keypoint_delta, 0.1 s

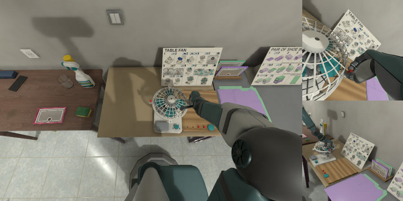R 247 696 313, 3 100 4, 23 -5 97, 5, tips 15 36 124, 22 58 125, 4 55 125. Base. Head 90 65. Camera 884, 0 91 42, 100 0 0

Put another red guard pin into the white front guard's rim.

R500502500499499494501499503t500498500i500502500m500502500
